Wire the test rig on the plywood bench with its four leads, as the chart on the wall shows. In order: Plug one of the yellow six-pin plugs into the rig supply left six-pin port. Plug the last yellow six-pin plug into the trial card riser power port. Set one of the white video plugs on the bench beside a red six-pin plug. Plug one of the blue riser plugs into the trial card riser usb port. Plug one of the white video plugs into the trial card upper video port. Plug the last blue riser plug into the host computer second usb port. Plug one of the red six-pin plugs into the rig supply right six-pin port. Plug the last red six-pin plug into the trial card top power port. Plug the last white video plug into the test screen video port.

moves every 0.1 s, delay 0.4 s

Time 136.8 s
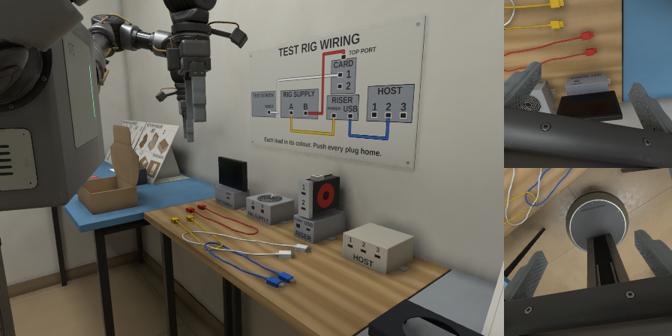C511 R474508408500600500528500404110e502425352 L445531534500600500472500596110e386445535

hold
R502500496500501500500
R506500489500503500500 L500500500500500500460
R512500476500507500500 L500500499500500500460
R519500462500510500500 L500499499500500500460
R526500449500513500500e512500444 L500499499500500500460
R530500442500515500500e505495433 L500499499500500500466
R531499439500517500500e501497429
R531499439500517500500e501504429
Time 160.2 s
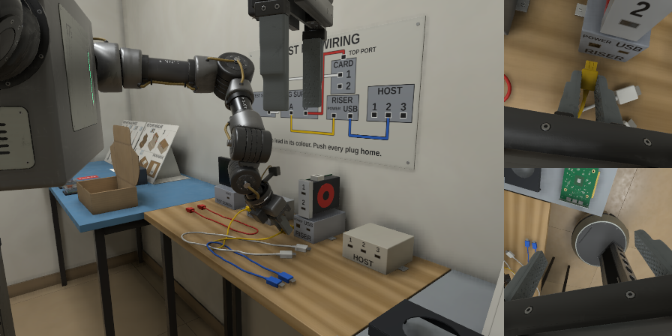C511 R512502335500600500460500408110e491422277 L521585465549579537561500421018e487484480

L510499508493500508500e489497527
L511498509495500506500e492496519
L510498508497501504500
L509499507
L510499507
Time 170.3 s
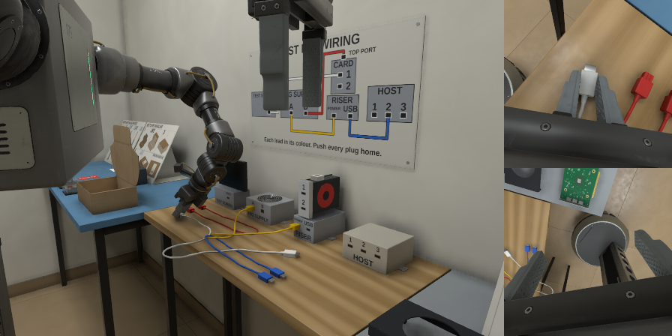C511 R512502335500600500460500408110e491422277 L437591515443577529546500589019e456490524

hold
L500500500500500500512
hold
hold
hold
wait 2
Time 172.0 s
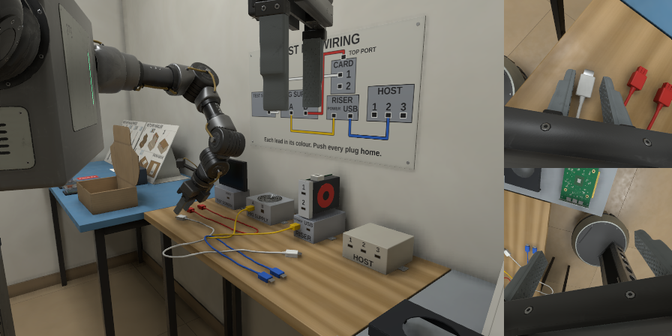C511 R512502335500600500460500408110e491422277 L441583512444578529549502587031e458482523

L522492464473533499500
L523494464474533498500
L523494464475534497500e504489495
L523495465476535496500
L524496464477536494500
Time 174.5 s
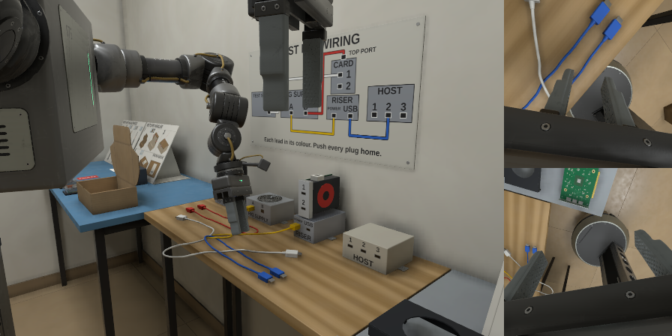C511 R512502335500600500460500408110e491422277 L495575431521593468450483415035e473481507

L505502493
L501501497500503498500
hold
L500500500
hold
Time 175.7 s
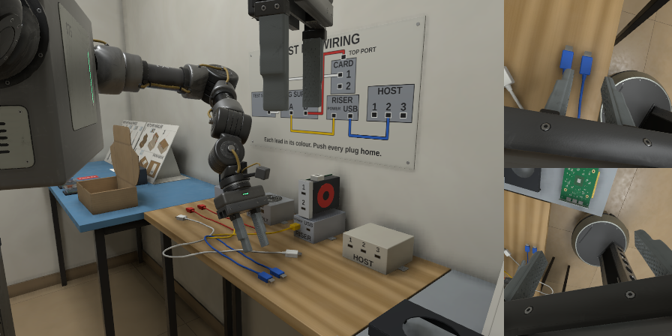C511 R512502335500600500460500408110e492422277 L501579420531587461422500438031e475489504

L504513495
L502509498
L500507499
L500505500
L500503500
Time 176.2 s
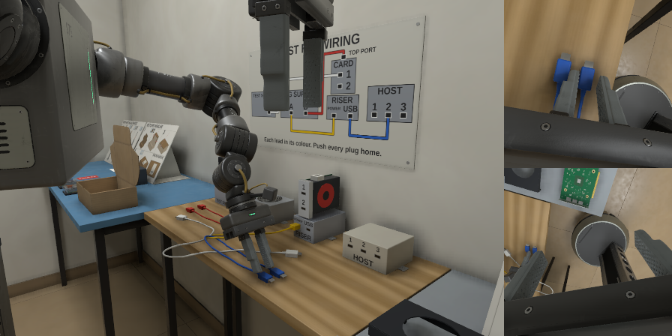C511 R512502335500600500460500408110e492422277 L505590416532587462424500435023e477499498

L500502500
hold
L500501500500500500476
hold
hold
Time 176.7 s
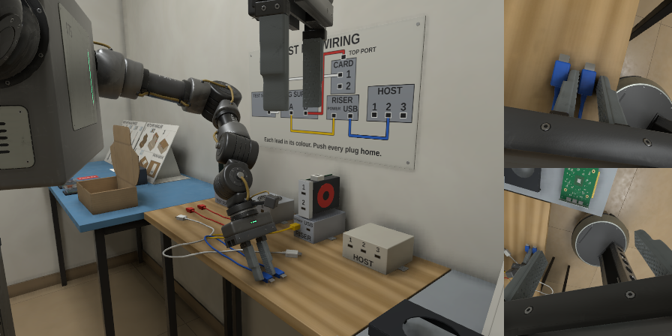C511 R512502335500600500460500408110e492422277 L506592415532587462424500435023e477501497

hold
hold
hold
hold
hold
L500495500
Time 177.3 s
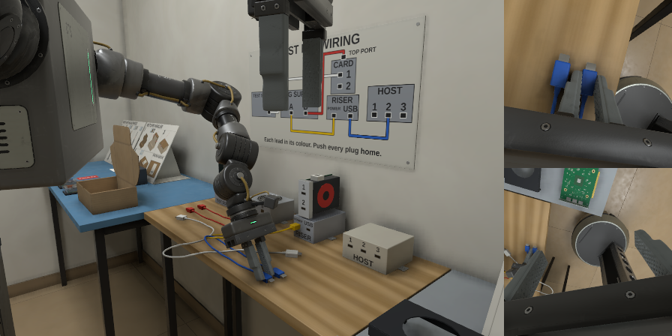C511 R512502335500600500460500408110e492422277 L506592415532587462424500435017e477501497

L500489500e503489500
L501477501500498500500e505479500
L502469503500496500500
L505464509501489501500
L508467516503482503500
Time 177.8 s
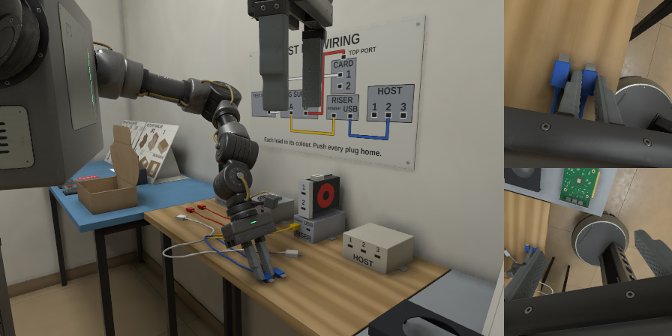C511 R512502335500600500460500408110e492422277 L506592415532587462424500435017e477500497

L512474524504473504500
L514480530505466503500
L515487534504462502500e511475482
L516490535504461500500
L517493536504461498500
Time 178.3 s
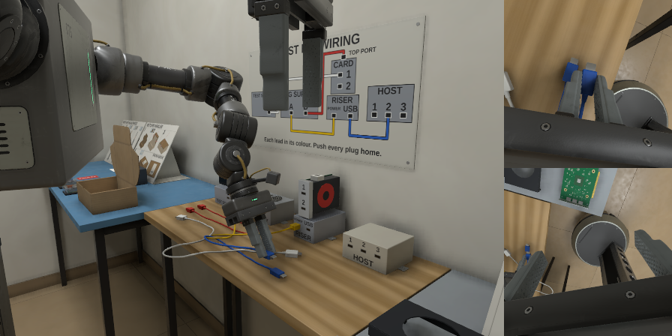C511 R512502335500600500460500408110e491422277 L507579419535588467433499426017e479489498

L517495535503460496500
L516498535503461493500
L516501535502461491500e512499472
L515504534502463490500e511494467
L515508533502466489500e511500468
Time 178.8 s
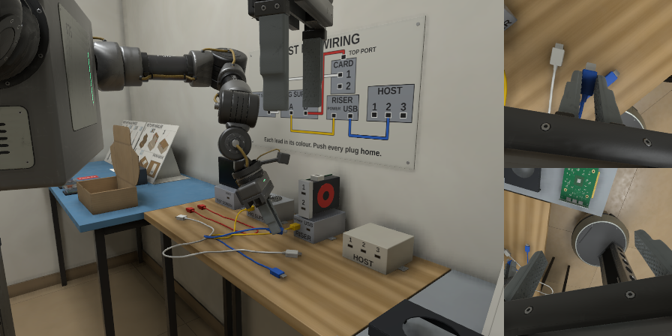C511 R512502335500600500460500408110e491422277 L515572435545589499491504400017e484477488

L514515528502472490500e508511475
L513521523501479492500
L511525517501488495500
L510526513
L507521507
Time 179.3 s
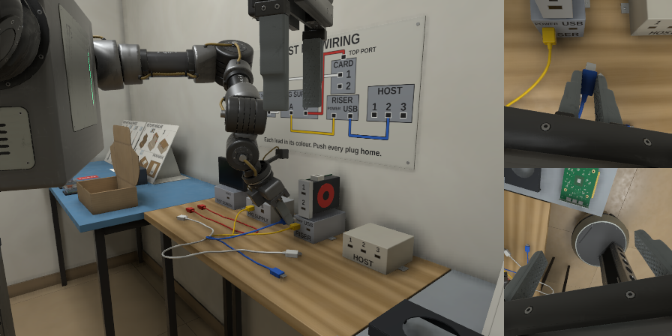C511 R512502335500600500460500408110e491422277 L522573451549582530549503413017e489478476

L505514504e497516506
L502507501
hold
L500500500
hold
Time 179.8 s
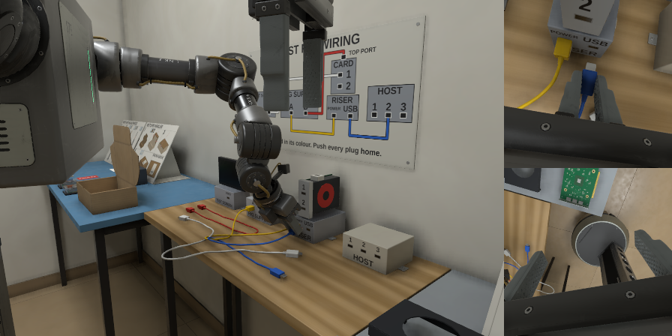C511 R512502335500600500460500408110e492421277 L527584458549579538561500421017e488487475

hold
hold
hold
hold
L502500502498500502500
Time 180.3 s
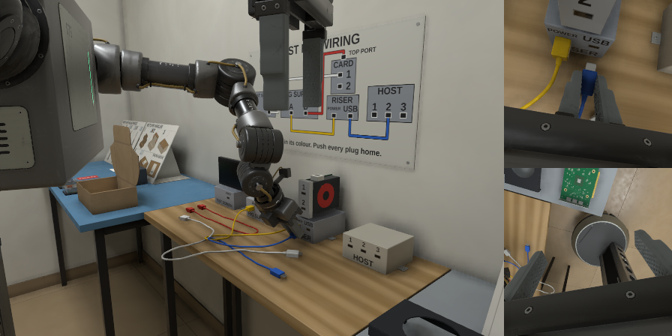C511 R512502335500600500460500408110e491422277 L527585458549579538561500421017e488488476

L505500504496500505500
L509499507494500508500
L511499508493500508500
L511498509494500506500
L510499508
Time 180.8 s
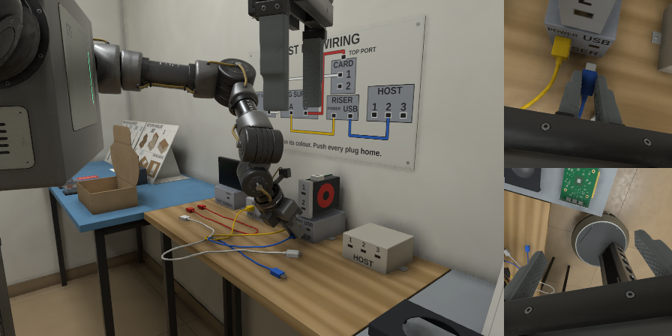C511 R512502335500600500460500408110e491422277 L527585458548579537561500421017e488488476

L510499507
L510501508
L512501509
L513501510
L511501508
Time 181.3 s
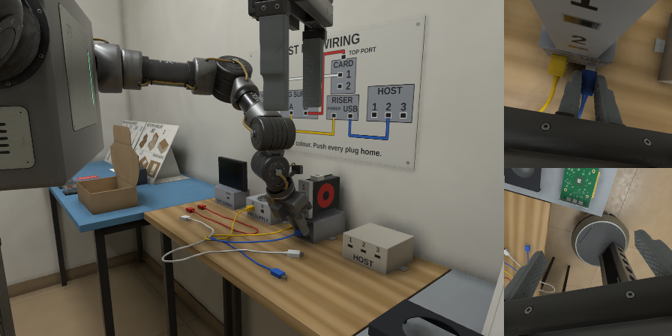C511 R512502335500600500460500408110e491422277 L532585462540587530561500421017e486485484

hold
L507501506
L504501503
L501501501
L499501500
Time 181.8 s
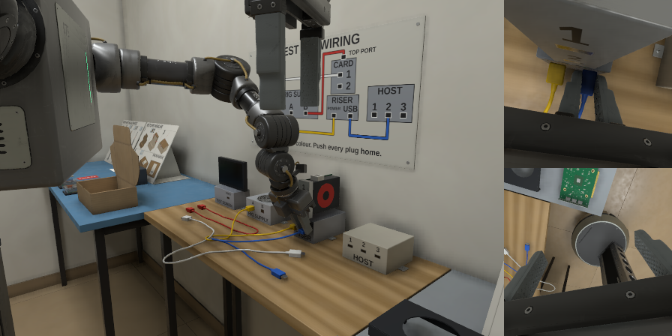C511 R511502335501600500460500408110e491422277 L533585463538588529561500421017e485485485

L499501499
hold
hold
L499500499500500501510
hold
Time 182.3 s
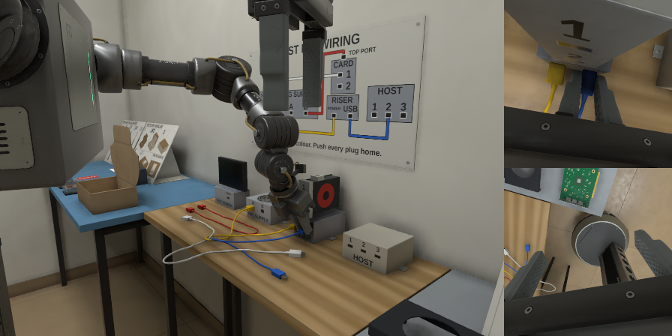C511 R512502335500600500460500408110e492422277 L533585463540587530561500421017e485486485

hold
hold
hold
L500500501
hold
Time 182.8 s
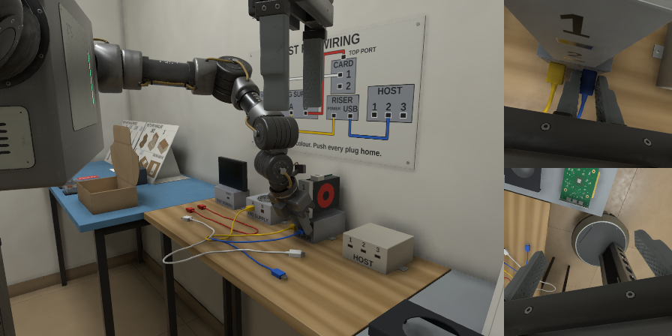C511 R512502335500600500460500408110e492422277 L533585462539587530561500421026e486486484

hold
hold
L499497499
L497492498500500499500
L495483496
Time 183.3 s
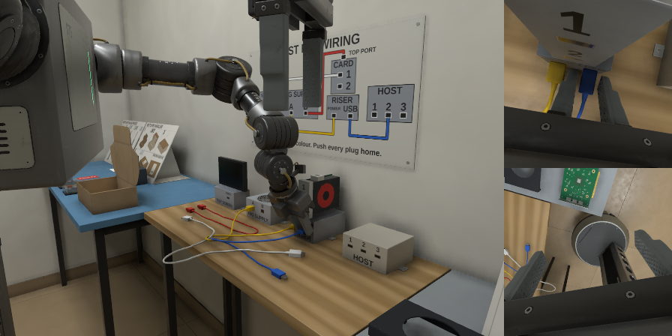C511 R512502335500600500460500408110e491422277 L533585462539587530561500421027e485486484

L492475494500501499503
L491471492500504500500
L489472491499508500509e498475507
L488479489499516499500
L487489487499524499500
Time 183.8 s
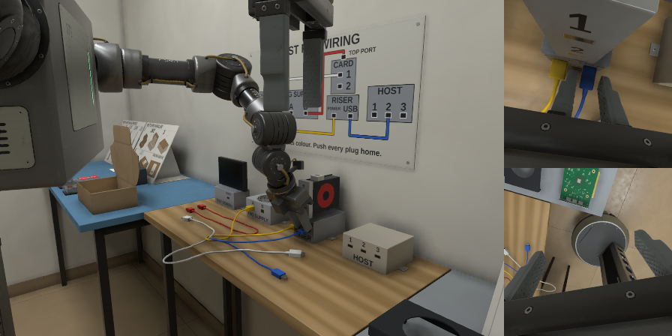C511 R512502335500600500460500408110e491422277 L531579461540586530561499421027e485482485

L486499486499530498500
L486505485499533496500
L485510485500535494500
L485512484500535492500e474519541
L485514485500532491500e470528542
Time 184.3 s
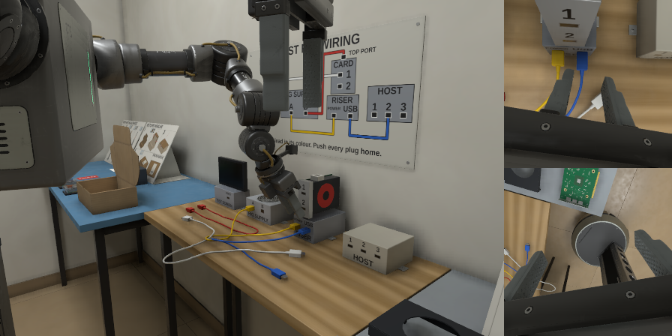C511 R512502335500600500460500408110e492422277 L526571456547586519540498408036e483475490

L486513486500529491500e466536540
L489511490501522492500e470535532
L494507494501515494500e478525521
L497504497500508496500e488513510
Le495504504
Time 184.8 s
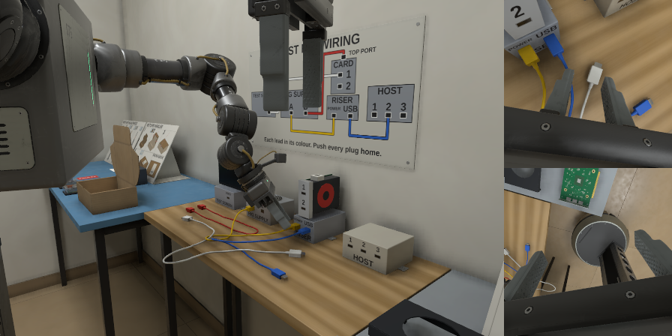C511 R512502335500600500460500408110e491422277 L519577448559580488483498401036e470485511

hold
L500500500
hold
L501503500500499500500
L504506499500498500500
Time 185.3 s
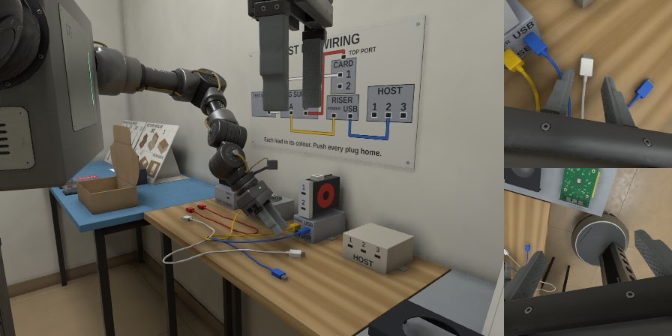C511 R512502335500600500460500408110e491422277 L517578446562576480469500405036e465491516

L509513497500497500497
L513519495500496500500
L515523494500495500500
L515523495500496500497
L513519496500497500500
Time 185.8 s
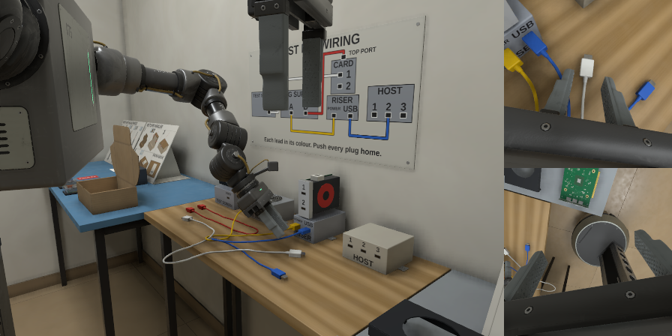C511 R512502335500600500460500408110e491422277 L519581446562576482472500404036e465493515

L509515498
L505510498
L502506500
hold
L500501500
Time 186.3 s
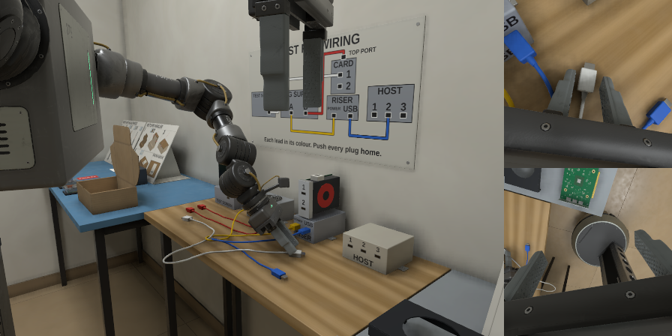C511 R512502335500600500460500408110e491422277 L525591444563577485477500403032e469500508

hold
L500501500500500500468
hold
hold
hold
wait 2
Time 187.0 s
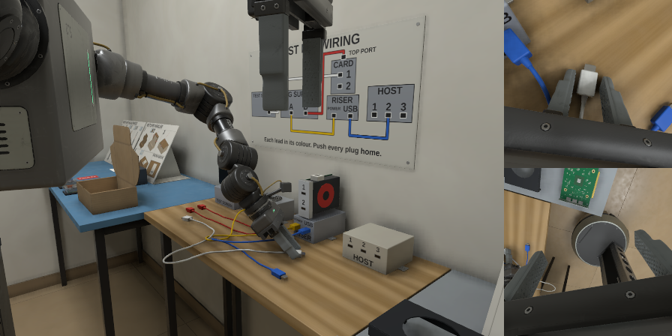C511 R512502335500600500460500408110e491422277 L526592444563576485477500403032e469502508

hold
hold
hold
hold
L500495500
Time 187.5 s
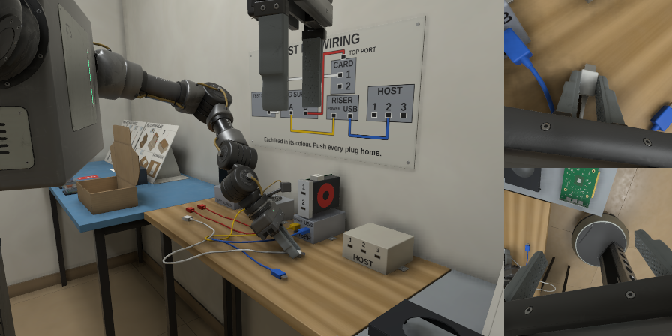C511 R512502335500600500460500408110e491422277 L526592444563576485477500403020e469502508

L500487500
L500472501500498501500
L499462503500494501500
L498454508500486503500e513462493
L496454513500478504500
L496458517501471503500e526464468
L494464519501466503500
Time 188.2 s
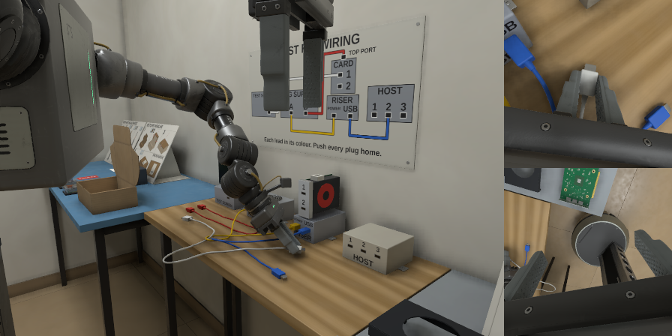C511 R512502335500600500460500408110e491422277 L526586444563577486478500402020e470496509

L494469521502463501500e533463444
L495473523503461499500e531452434
L498479524503465497500e524454437
L502487523503471497500e515466451
L505495519502481498500e507480471
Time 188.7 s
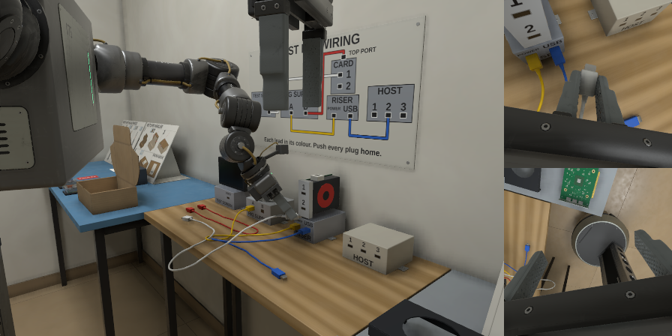C511 R512502335500600500460500408110e491422277 L523568450561579506512498401020e477483501

L507502514501490499500e503490485
L506503509e501497494
L503502504500499500500
hold
hold
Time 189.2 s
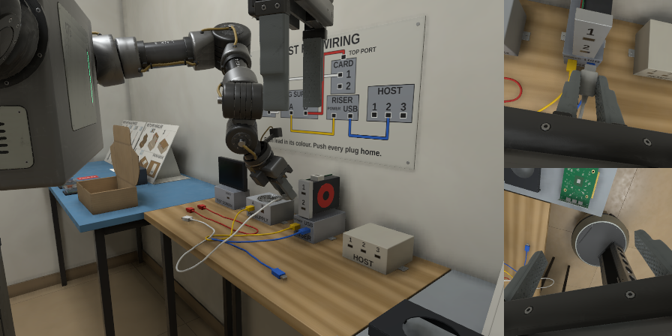C511 R512502335500600500460500408110e491422277 L523560460552577538559500420019e487465477

hold
L502500502
L505499504
L508499507
L511499509
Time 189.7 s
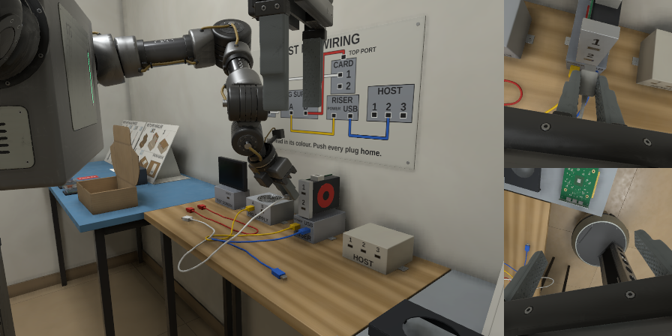C511 R512502335500600500460500408110e492422277 L525561462551577539561500421019e487465477

L511499509
L510499508
L509500507
L510500508
L511500509
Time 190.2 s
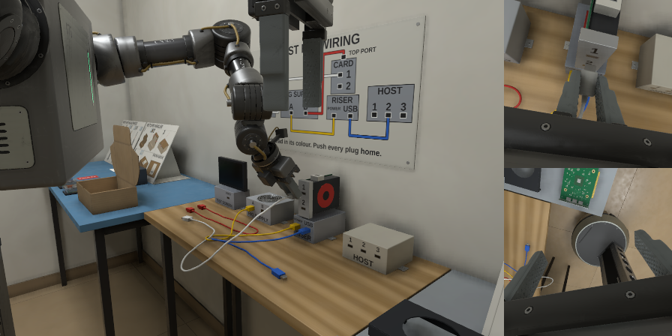C511 R512502335500600500460500408110e491422277 L528561464551577539561500421019e486465480

L512500510
L510500508
hold
L507500505
L503500503
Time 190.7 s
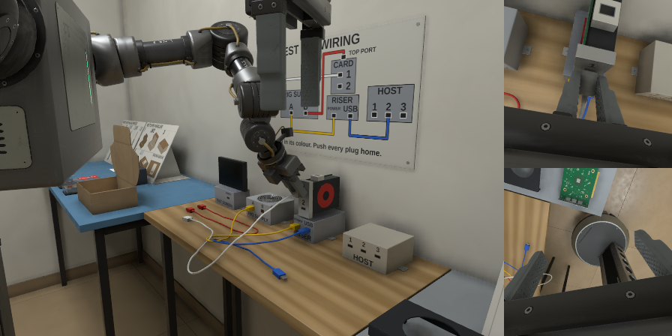C511 R511502335501600500460500408110e491422277 L531560467550578538561500421019e485465483

L501500501
L499500499
L498500499
hold
hold
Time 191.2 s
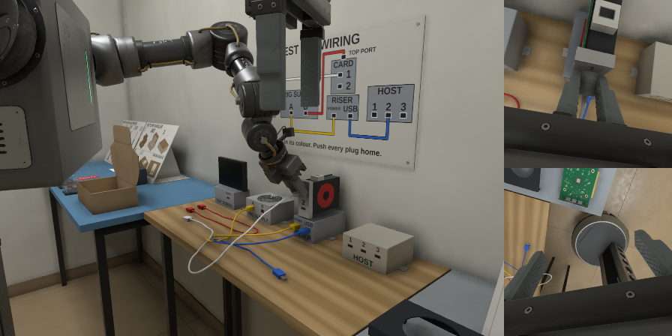C511 R511502335500600500460500408110e491422277 L531560467550578538561500421019e485465483

L498500499500500500510
hold
hold
hold
L500499500
hold
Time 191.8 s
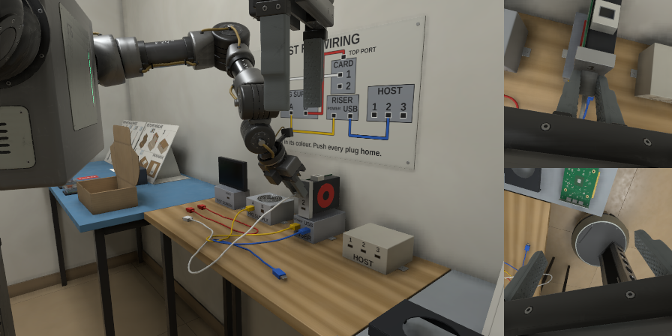C511 R512502335500600500460500408110e492422277 L531561467551576539561500421019e486465482

hold
hold
hold
L498497499
L495492497
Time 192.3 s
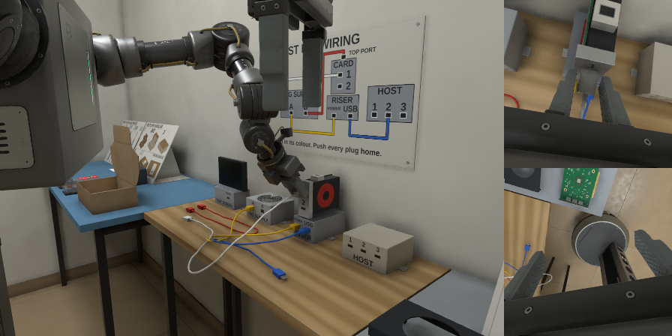C511 R512502335500600500460500408110e491422277 L530560466551576539561500421029e486465482

L492483494
L490476491500501501503e498473489
L488473487501505504500e496467490
L487476483502511508506e494470494
L487486477502520513500e493481503
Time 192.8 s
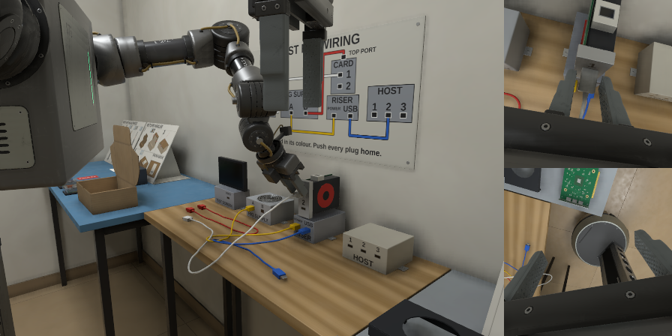C511 R512502335500600500460500408110e491422277 L529559466551577539561500421029e485464482

L489498473503528517500e494490509
L489510470503534520500e496499511
L489515469502537519500e497505512
L489519468501539518500e499510510
L489521467500540516500
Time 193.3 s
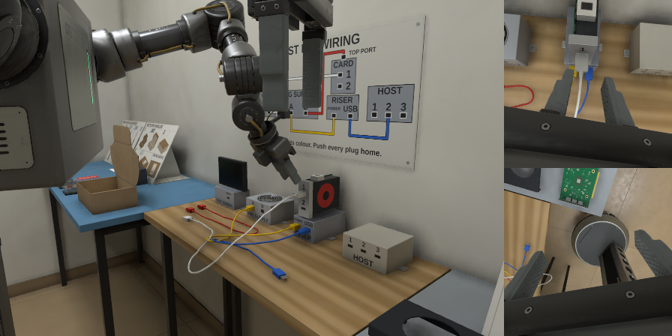C511 R512502335500600500460500408110e491422277 L523549456547583530540510409035e483452480

L488524468499541514500
L488526468498541512500
L488529468497542510500
L488530468495542508500
L488532470494540507500e504526501
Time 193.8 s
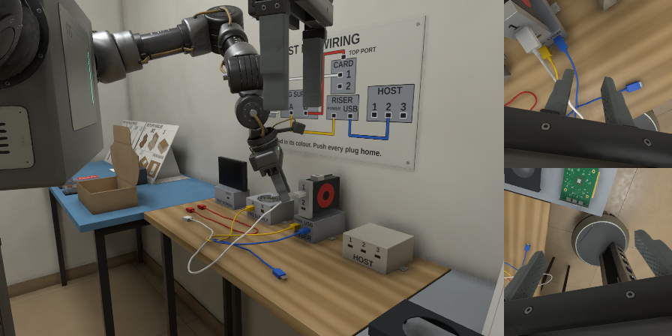C511 R512502335500600500460500408110e492422277 L518558441533594506475515404035e483456484

L490530473494536505500
L492524480495528503500
L494516486496519501500
L497508493498510500500
L498503497499504500500
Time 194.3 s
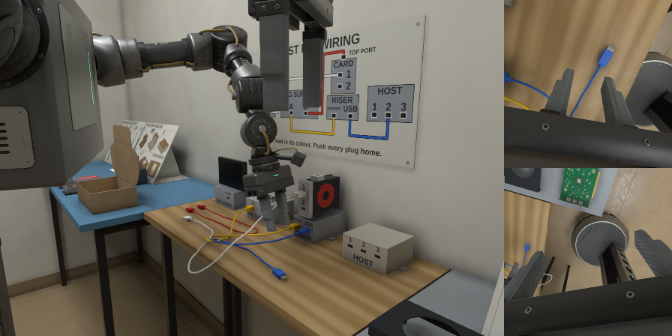C511 R512502335500600500460500408110e491422277 L513571428518597485424504435035e484466486

hold
L500500500
hold
L501503500
L501508498
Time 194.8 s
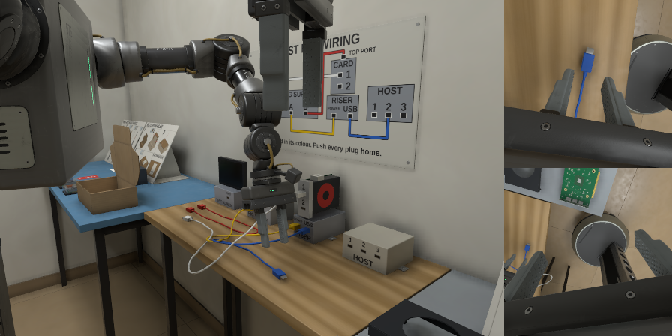C511 R512502335500600500460500408110e491422277 L511577423512597477411500454035e485472485

L501516496500500500494
L503524494
L504528494
L504527494e501529496
L502523495e500527497
L501518497e499522499
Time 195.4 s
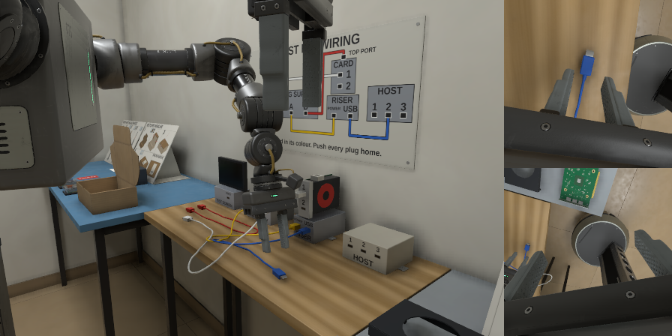C511 R512502335500600500460500408110e492422277 L512582422512597477411500454029e486477483

L501512498
L500507499
L500503500
L500501500
L500501500500499500470
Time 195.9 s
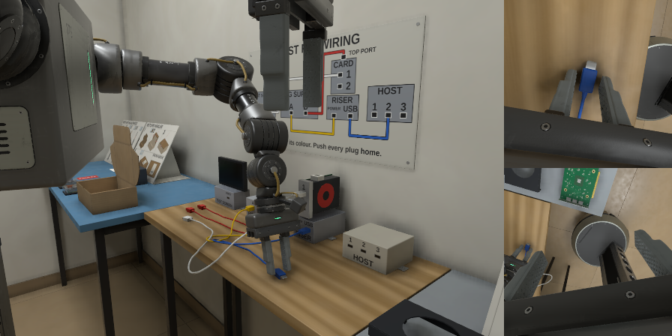C511 R512502335500600500460500408110e491422277 L513592420512597477411500454029e486487481

hold
hold
hold
hold
hold
hold
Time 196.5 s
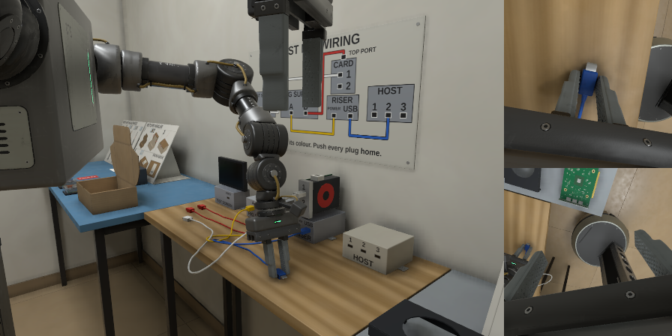C511 R512502335500600500460500408110e491422277 L513593419512597477411500454017e486488481

hold
L500495500
L500487500
L502474500500498500500
L505465500501494500500
L510464500503486499500
L517469501504477498500
L524477501505467497500
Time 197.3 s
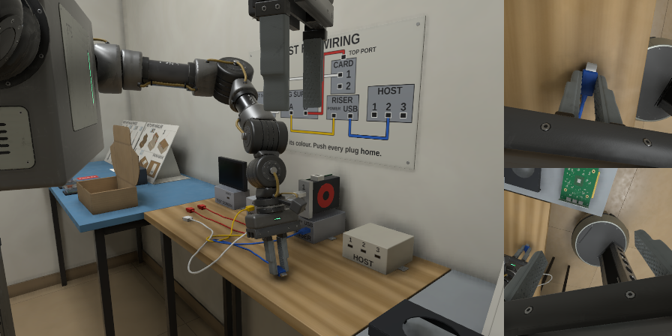C511 R512502335500600500460500408110e491422277 L514589419512597477412500453017e486485482

L529484501506461495500
L530489501505458493500e510495463
L530492501504458491500
L530494502503458489500
L530496501502459487500
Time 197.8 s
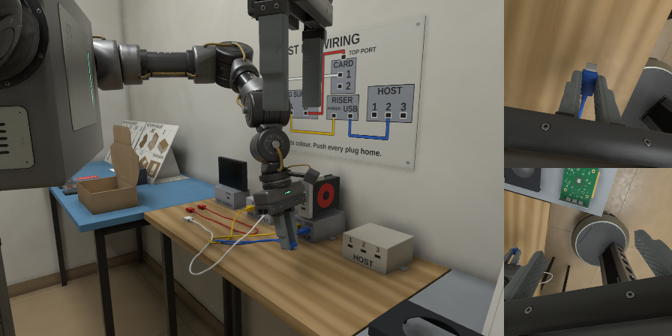C511 R512502335500600500460500408110e491422277 L520576420521597488432505427017e488477479

L530498501500459485500
L530500501499460484500
L530503501498461482500
L528506501498464481500
L525512503498470482500
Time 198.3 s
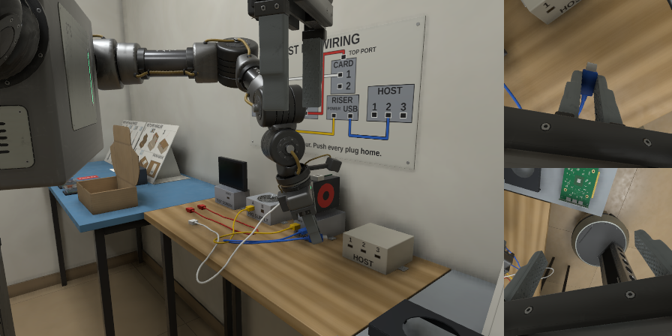C511 R512502335500600500460500408110e492421277 L535573421536593512495515401017e491477463

L523518505498476485500
L519525507499486491500
L515528507499493495500
L510524506
L506516504e497517501
